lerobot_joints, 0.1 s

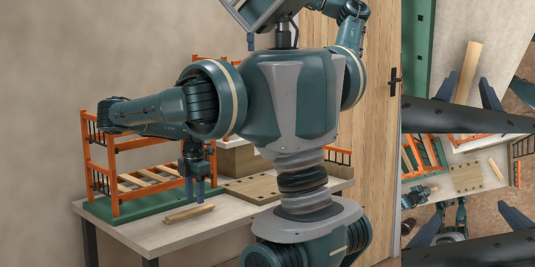R joints 143 52 -109 94 -56 112 -137, 389 -288 1281, -1 0 -100, 0 -100 0, 110. L joints 79 17 -107 98 -104 72 -4, 387 18 837, 0 0 -100, -100 -1 0, 44. Torso joints 433. Base. Camera -863 927 1406, 78 -58 -23, -61 -79 -4
{"right_j1.pos": 143.2, "right_j2.pos": 52.3, "right_j3.pos": -108.9, "right_j4.pos": 93.9, "right_j5.pos": -55.9, "right_j6.pos": 112.0, "right_j7.pos": -137.0, "right_grip.pos": 100, "left_j1.pos": 78.6, "left_j2.pos": 16.6, "left_j3.pos": -106.9, "left_j4.pos": 98.0, "left_j5.pos": -104.1, "left_j6.pos": 72.2, "left_j7.pos": -4.4, "left_grip.pos": 40, "t1.pos": 432.9, "forward.pos": 0.0, "left.pos": 0.0, "turn_left.pos": 0.0}

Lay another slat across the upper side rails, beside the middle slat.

{"right_j1.pos": 143.1, "right_j2.pos": 52.3, "right_j3.pos": -108.9, "right_j4.pos": 93.9, "right_j5.pos": -55.9, "right_j6.pos": 112.0, "right_j7.pos": -137.0, "right_grip.pos": 100, "left_j1.pos": 77.2, "left_j2.pos": 16.1, "left_j3.pos": -107.6, "left_j4.pos": 96.6, "left_j5.pos": -105.2, "left_j6.pos": 71.1, "left_j7.pos": -4.8, "left_grip.pos": 40, "t1.pos": 432.9, "forward.pos": 0.0, "left.pos": 0.0, "turn_left.pos": 0.0}
